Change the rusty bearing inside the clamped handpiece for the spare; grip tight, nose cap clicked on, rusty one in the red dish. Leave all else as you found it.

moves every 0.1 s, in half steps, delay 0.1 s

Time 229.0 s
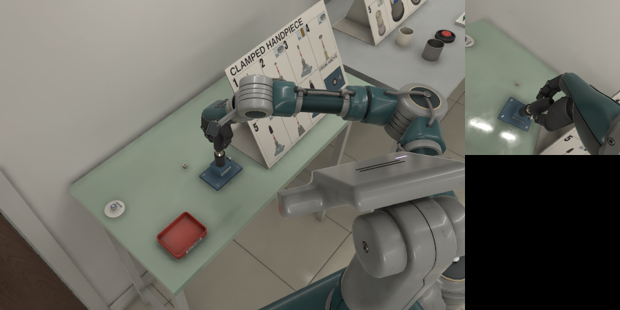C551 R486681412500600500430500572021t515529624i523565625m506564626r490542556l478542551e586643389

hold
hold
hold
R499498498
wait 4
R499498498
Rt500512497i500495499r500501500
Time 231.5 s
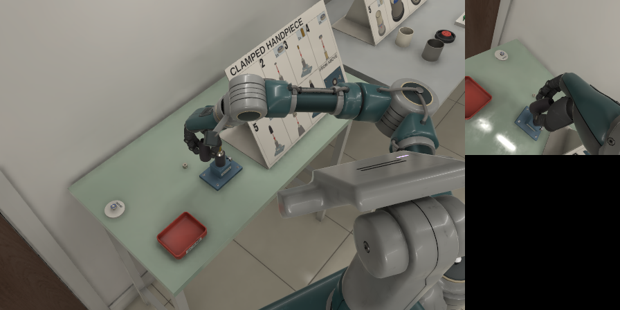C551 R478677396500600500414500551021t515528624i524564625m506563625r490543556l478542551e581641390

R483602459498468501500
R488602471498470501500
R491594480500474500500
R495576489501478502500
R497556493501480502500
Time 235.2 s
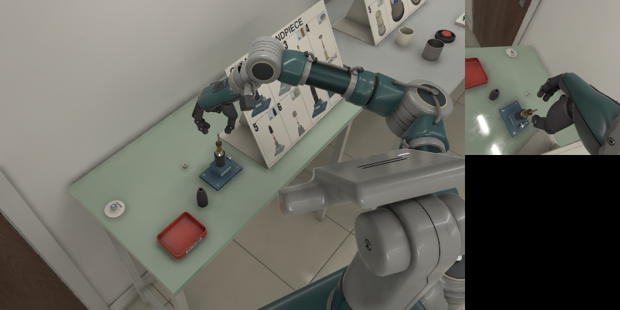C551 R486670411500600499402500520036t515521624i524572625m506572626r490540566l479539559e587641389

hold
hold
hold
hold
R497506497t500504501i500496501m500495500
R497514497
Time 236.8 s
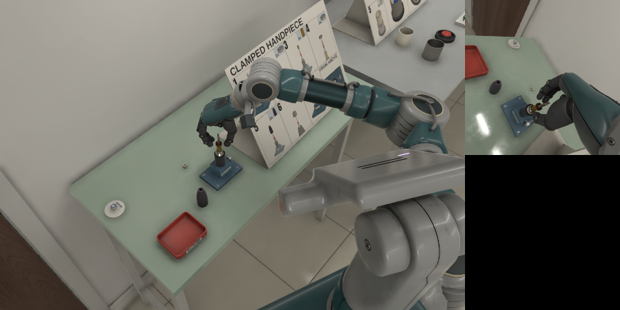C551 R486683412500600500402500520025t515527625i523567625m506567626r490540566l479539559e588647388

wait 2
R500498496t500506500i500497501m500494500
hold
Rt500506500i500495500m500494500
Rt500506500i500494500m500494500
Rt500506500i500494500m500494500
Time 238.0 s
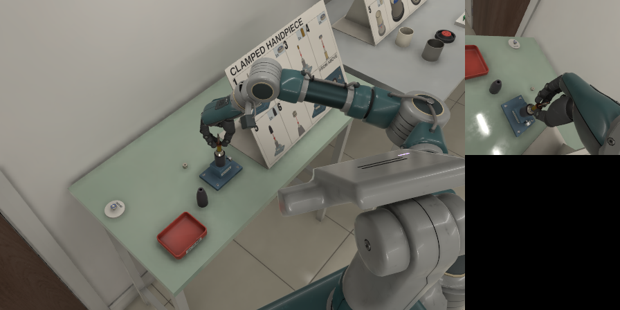C551 R486683412500600500402500520009t515534625i524558626m506558626r490540566l479539559e588648388

R498494496r500500497l501500497
R498482496r500501498l500501498
R498470496t501506498i499497499r500501498
R498464496
R498460496e494480502
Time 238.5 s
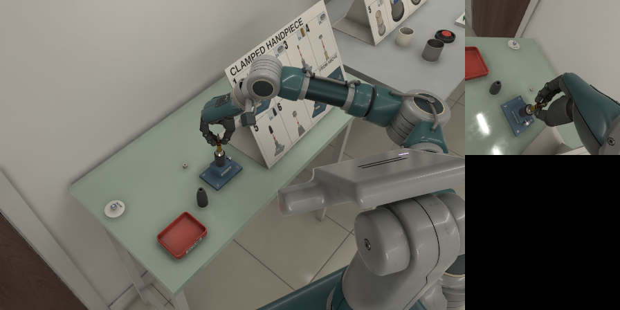C551 R487681412500600500402500520008t515535625i524558626m507558626r490541561l479540555e588646389

R498460496e494478502
R498460496
R498460494
R490470482
R479490461
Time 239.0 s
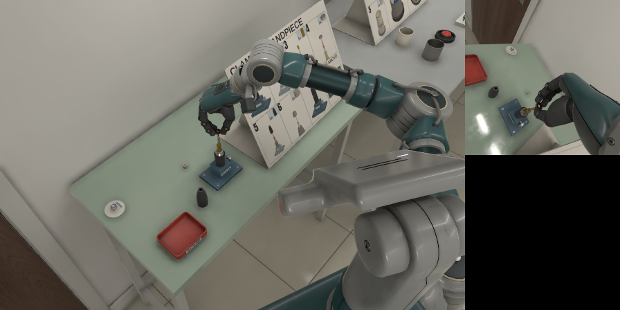C551 R486671411500600500402500520008t516535625i524558626m507558626r490541561l478540555e587642389

R469516437
R461538419
R456554412e474514505
R456562410e470516506
R457566414
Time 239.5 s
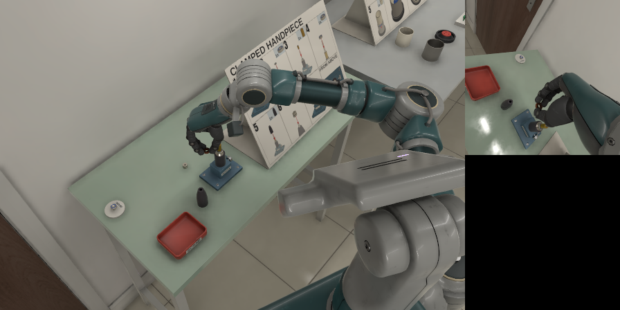C551 R479676397500600500402500520008t516535625i524558626m507558626r490541561l478540555e583643390

R457568414
R458568416
R458570416
R463564422
R468558433
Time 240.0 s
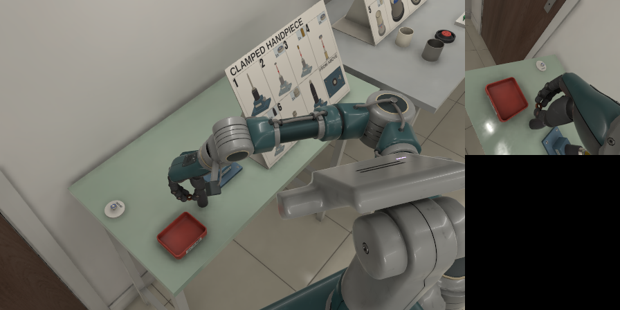C551 R468693376500600500402500520008t516535625i524558626m507558626r490541561l478540555e572650390

R475544450
R483530466
R492514482
hold
R498500496
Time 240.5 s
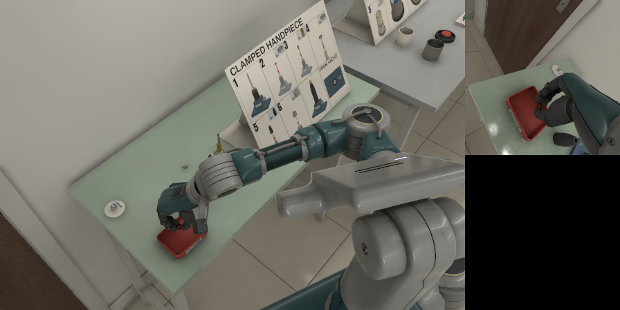C551 R462703365500600500402500520008t516535625i524558626m507558626r490541561l478540555e564656390

hold
hold
R502504495
R506512493
R509522490
R509528490e508510499
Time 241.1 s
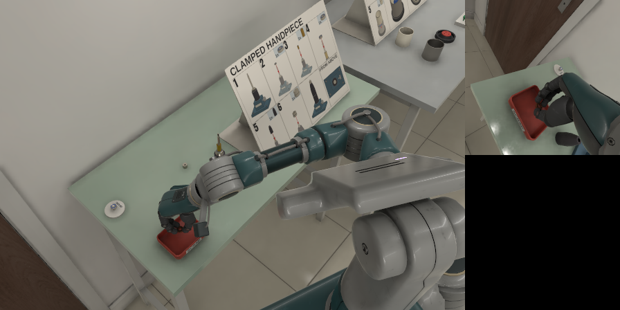C551 R463705364500600500402500520008t516535625i524558626m507558626r490541561l478540555e564657389

R506528493
R501524497
R499518498
hold
R498502496
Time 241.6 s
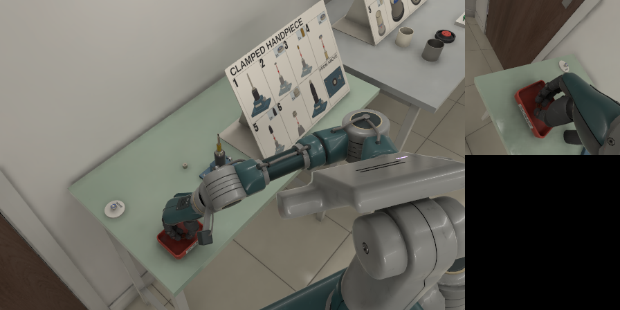C551 R464711363500600500402500520008t516535625i524558626m507558626r490541561l478540555e565660389

hold
hold
R499500498
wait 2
Rt500505499m500497499
Rt500502500i500499500m500499500
Rt500499500i500501500m500501500
Rt500499500i500502500m500501500
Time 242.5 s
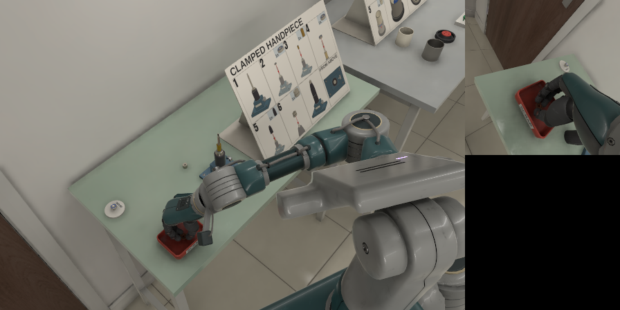C551 R464711363500600500402500520009t515534625i524559626m507558626r490541561l478540555e565660389

Rt500498500i500502500m500502500
Rt500498500i500503500m500503500
Rt500496500i500504500m500506500r500500501l500500501
Rr500500502l500500502
Rm500502500r500499503l501499503
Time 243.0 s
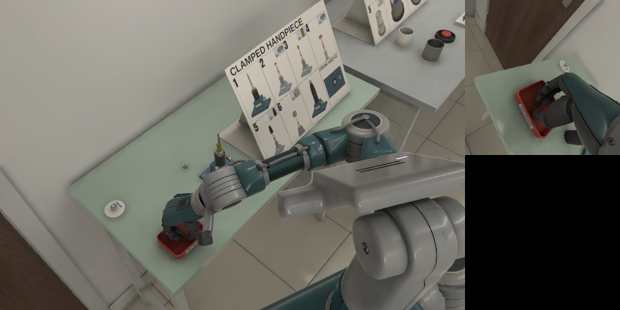C551 R464711363500600500402500520016t515531625i524563626m507562626r490541561l478540556e565660389

Rm500500499r500499503
R499498498r500500502l500500501
R499486498r500500502l500500501
R499466498
R494436500
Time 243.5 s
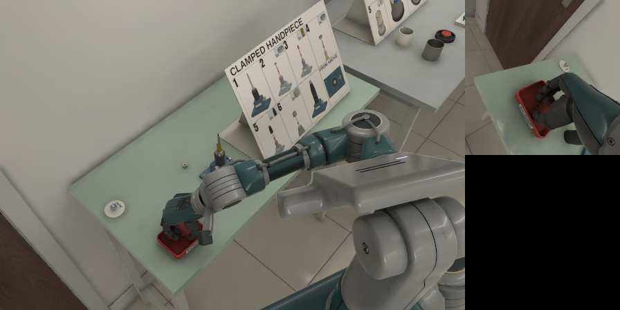C551 R464710363500600500402500520020t515529625i524564626m507564625r490540565l479540559e565660389

R486416504
R464414513
R443428524
R420458536e434470493
R405486542e423486487
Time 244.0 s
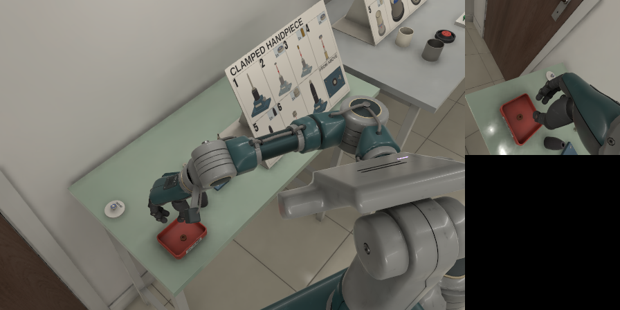C551 R458692366500600500402500520020t515529625i524564626m507564625r490540566l479539559e559650390

R399512545e421506481
R399528543e418514476
R403542543
R407548542501500502500
R418548537
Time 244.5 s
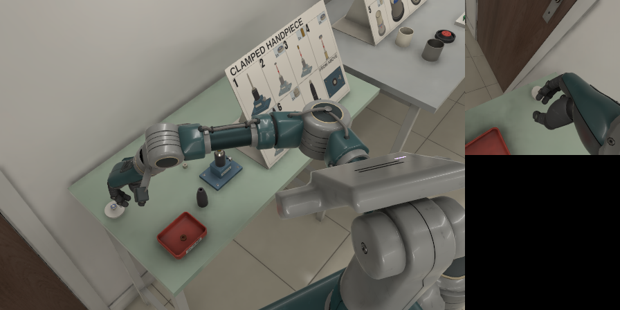C551 R434694378501600500402501520021t515529625i524564626m507564625r490540566l479539559e539650385

R432542529
R454530519
R474518511
R491510504
hold
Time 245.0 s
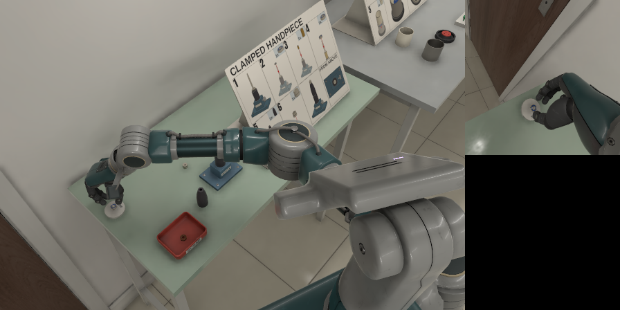C551 R419703385500600499402501520021t515529625i524564626m507564625r490540566l479539559e525655377

hold
hold
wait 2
R502500499
hold
hold
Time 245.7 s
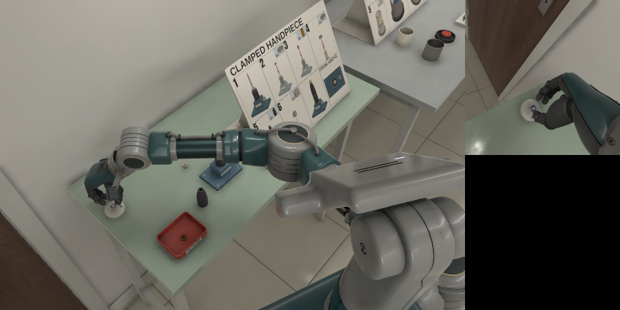C551 R418704385500600500402500520021t515529625i524564626m507564625r490540566l479539559e525655377

hold
R501508497t500498499i500502499m500502500
R503516497
R502526495t500498500i500502500
R500526496
R501522497
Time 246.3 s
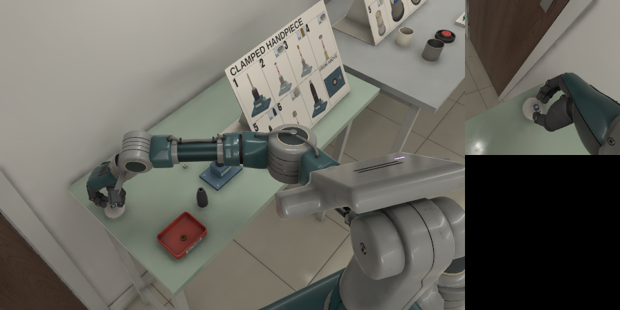C551 R419708385500600500402500520025t515527624i524567625m507566625r490540566l479539559e525657377

R502514499
hold
hold
hold
Rt500504500i500497500m500497500
Rt500506500i500495500m500495500
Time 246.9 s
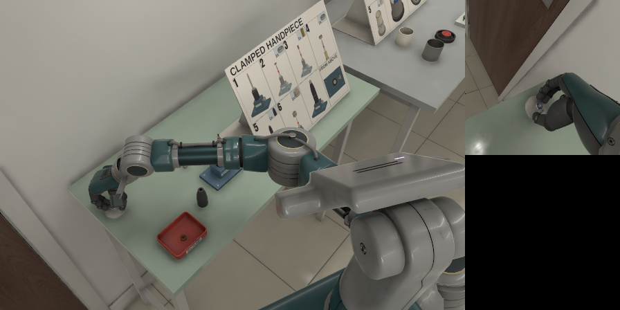C551 R419710385500600500402500520025t515527625i524567625m507566625r490540566l479539559e525659376

Rt500506500i500495500
Rt500506500i500495500m500495500
Rt500505500i500495500m500495500
Rt500505500i500495500m500495500
Rt500502499i499499499m500499499
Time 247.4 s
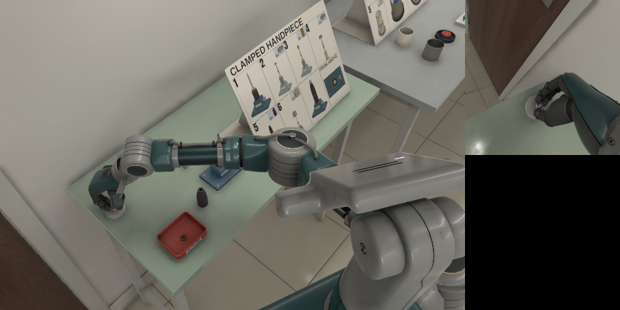C551 R419710385500600500402500520010t515534625i524559626m507559626r490540566l479539559e525659376

Rt500507498i499498499m499498499r500500499l500500499
R499498498t501508497r500500497l500500497
R499490498i500497499m500497499
R501476497t501506498i499496499r500500497l501500498
R513462501m500496498r500500497l501501498e509476511
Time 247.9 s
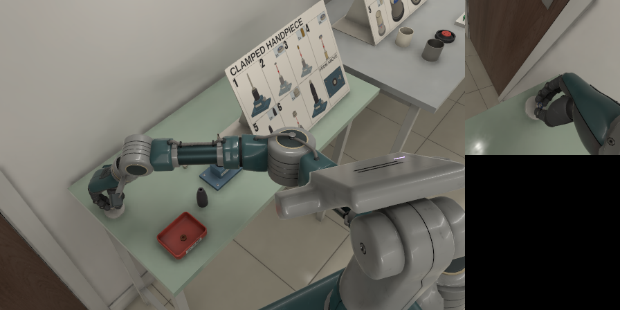C551 R419709385500600500402500520008t515536624i524559625m506559626r490540563l478539556e525659376

R527452508
R550442520
R570438527r500501498l500500499
R583434532
R588438532
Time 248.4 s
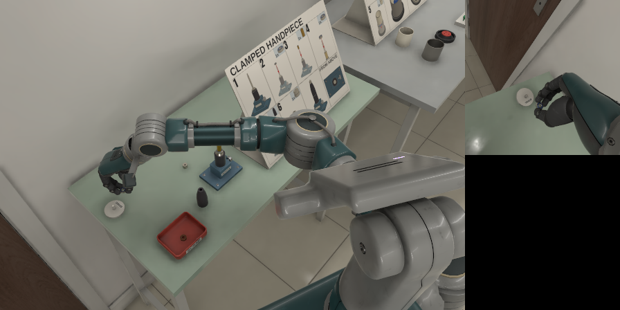C551 R430696389500600500402500520008t515536624i523559626m506559625r491541560l479540554e534652382

R588440532e577472528
R588444532e577468524
R588442532
R588446534
R588446534
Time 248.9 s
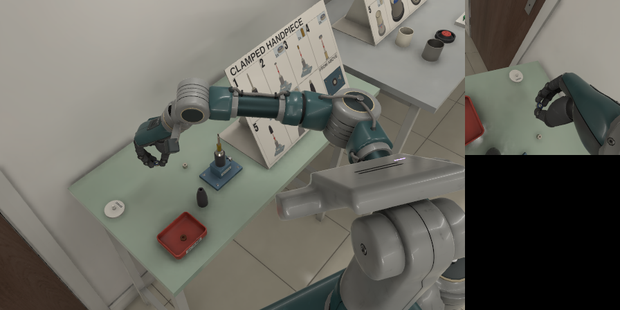C551 R452681398499600500402499520008t515536624i523559626m506559625r491541559l479540554e555646389

R590450534
R593454535
R593458535e579484497
R588466534
R580476531
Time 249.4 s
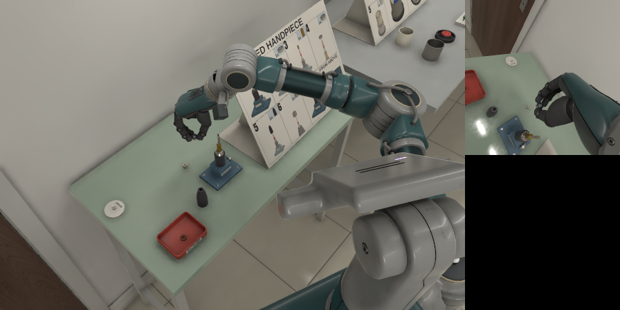C551 R475670407499600500402499520008t515536624i523559626m506559625r491541559l479540554e576642390

R559496523
R538512512
R515518505
R504516500501500497500
R499508498
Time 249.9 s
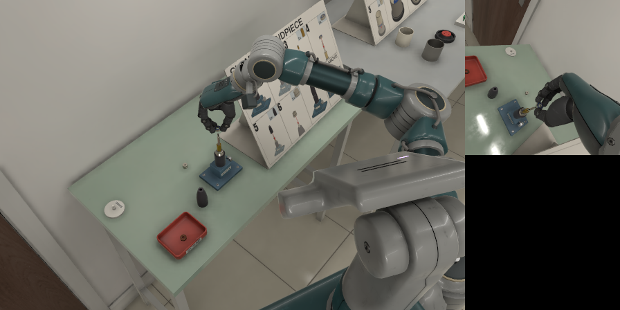C551 R487670412499600500402499520008t515535624i523559626m506559625r491541559l479540554e587643389

Rt500505499m500497499
hold
hold
hold
hold
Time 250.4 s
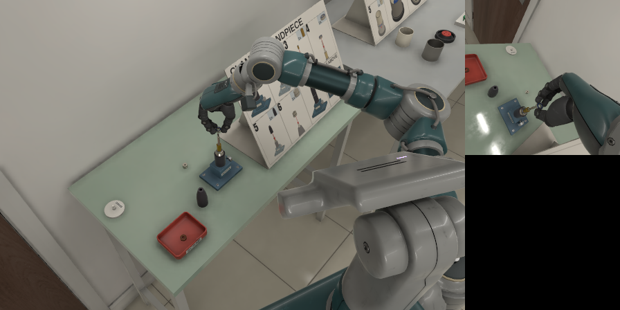C551 R487671412500600500402500520009t515535625i523559626m506559625r491541559l479540554e587643389

R496498495
hold
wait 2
R501502497
R501508497
R499512498
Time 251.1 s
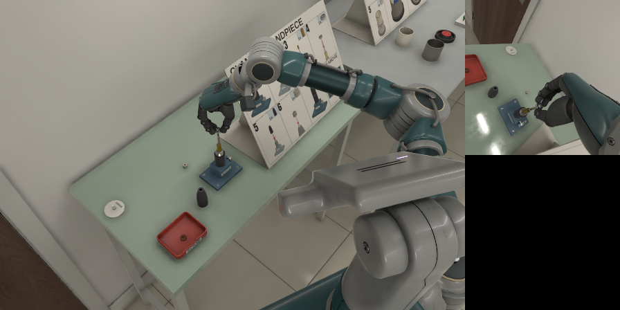C551 R486671412500600500402500520009t515535625i523559626m506559625r491541559l479540554e587643389

R498512496
R498512496
R498512496
R499512498
R499512498
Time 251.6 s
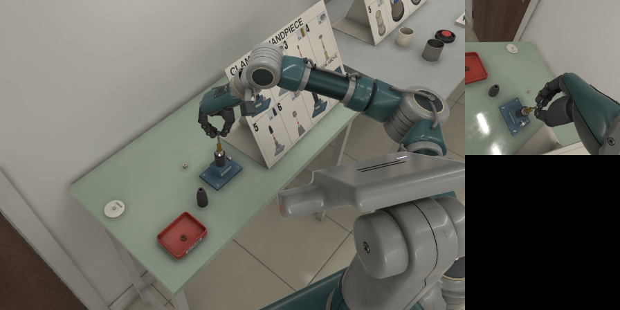C551 R486675412500600500402500520009t515535625i523559626m506559625r491541559l479540554e587645389

R498514496
R498516496
R498522496
R499526498
R498526496
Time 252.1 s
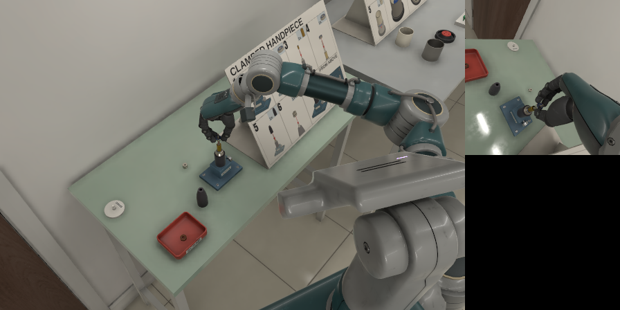C551 R486679412500600500402500520009t515535625i523559625m506558625r491541559l479540554e587647389

R498518496
R498512496
R499508498
hold
hold
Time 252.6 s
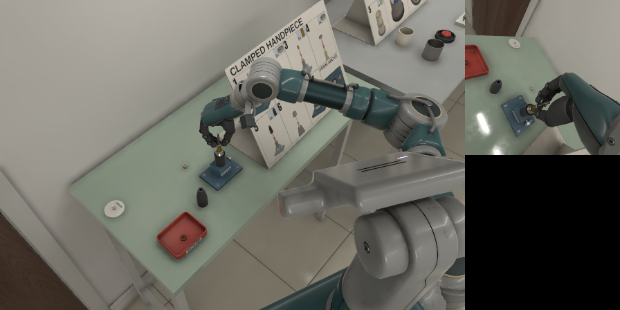C551 R486683412500600500402500520009t515535625i523559625m506558625r491541559l479540554e588649389

hold
Ri500498499m500498499
Rt500502500i500499500m500499500
Rt500499500i500501500m500501500
Rt500499500i500501500m500501500
Rt500498500i500502500m500502500
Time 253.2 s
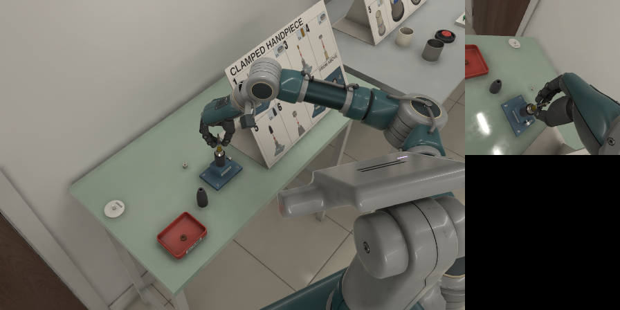C551 R486683412500600500402500520011t514533625i524559626m506559625r491541559l479540554e588649389

Rt500498500i500503500m500503500
Rt500494500i500506500m500506500r500500501l500500501
Rt501490500i500510500m500510500r500499503l500500502
Rt501489499i500510500m500510500r500498503
Rt500493499i500507500m500507500r500499503l500500502
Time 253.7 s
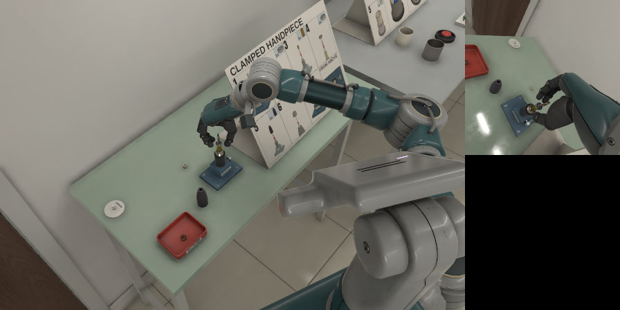C551 R486683412500600500402500520028t515525625i524568626m507568625r491540561l479540555e588649389

hold
Rt500499500r500500502l500500502
R500496496
R500484496r500500502
R498466496r499501502l501499502e496484502
R497444499e494472502
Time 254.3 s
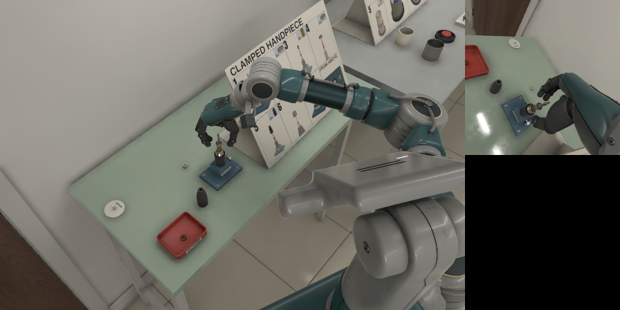C551 R487682412500600500402500520038t515520624i524573626m507573625r491539565l478540558e588649389

R497432497l500499501e493466503
R495448487
R489478474
R478520453
R469548437
